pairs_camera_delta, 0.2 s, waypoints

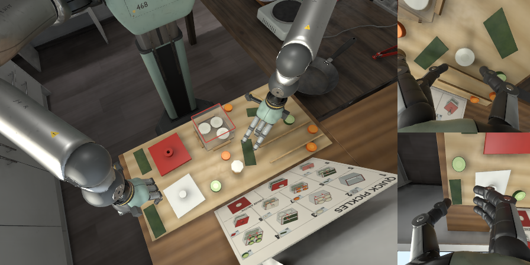R -165 206 608, 10 43 90, 83 -54 16, 43, tips 0 -34 145, 23 27 147, 0 26 147, -23 27 146. L 244 -27 744, 7 45 89, 63 -71 31, 62, tips 0 41 145, 23 -102 129, 0 -39 147, -23 -102 129. Base. Camera 761, -10 -43 -90

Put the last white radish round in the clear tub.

R: position x=+1 y=+23 z=+5 rotation rx=-0.6 ry=-1.1 rz=-2.4 grip=-2 thumb thumb_x=+0 thumb_y=+1 thumb_z=+0 index index_x=+0 index_y=+0 index_z=+0 middle middle_x=+0 middle_y=-1 middle_z=+0 ring ring_x=+0 ring_y=-1 ring_z=+0 | L: position x=-1 y=+0 z=+0 rotation rx=-0.2 ry=+0.1 rz=+0.2 grip=+1 thumb thumb_x=+0 thumb_y=+0 thumb_z=+0 index index_x=+0 index_y=+0 index_z=+1 middle middle_x=+0 middle_y=+0 middle_z=+0 ring ring_x=+0 ring_y=+0 ring_z=+1 | base forward=+0 left=+0 turn_left=+0.0
